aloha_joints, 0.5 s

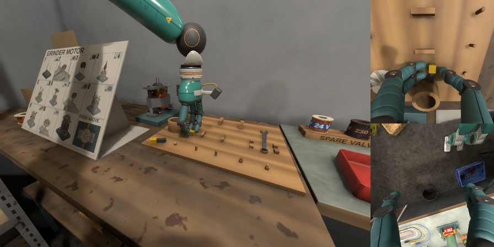R joints 78 110 -53 131 113 -88 -47, 304 -357 195, 0 0 -100, 0 100 0, 126, tips 0 -75 146, 12 74 147, -12 74 147. L joints 110 75 -118 107 -78 56 -120, 445 309 27, 0 0 -100, -97 -26 0, 24, tips 0 21 145, 12 -20 147, -12 -20 147. Torso joints 472. Base. Head 44 23. Camera 174 65 200, 66 65 -38, 70 -71 0
[1.924, 1.315, -2.066, 1.862, -1.364, 0.983, -2.094, 0.19, 0.000, 0.021, 0.145, 0.012, -0.020, 0.147, -0.012, -0.020, 0.147, 1.365, 1.928, -0.930, 2.288, 1.968, -1.540, -0.815, 1.00, 0.000, -0.075, 0.146, 0.012, 0.074, 0.147, -0.012, 0.074, 0.147, 0.472, 0.000, 0.000, 0.000, 0.775, 0.395]

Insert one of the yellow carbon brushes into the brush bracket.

[1.922, 1.318, -2.066, 1.861, -1.364, 0.983, -2.098, 0.10, 0.000, 0.015, 0.145, 0.012, -0.014, 0.147, -0.012, -0.013, 0.147, 1.365, 1.927, -0.931, 2.288, 1.968, -1.540, -0.815, 1.00, 0.000, -0.075, 0.146, 0.012, 0.074, 0.147, -0.012, 0.074, 0.147, 0.472, 0.000, 0.000, 0.000, 0.775, 0.394]
